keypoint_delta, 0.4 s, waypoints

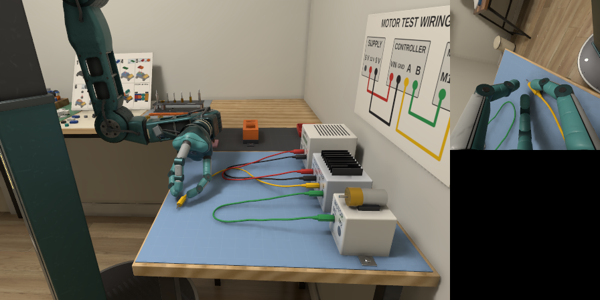R -107 328 561, -20 61 -77, 16 79 59, 23, tips 0 -20 153, 17 10 153, -17 10 153. Base. Camera 364, -1 39 92, 100 3 0

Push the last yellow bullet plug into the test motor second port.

R498517500502509506498491493t500506500i495497500m505497500 B500500500
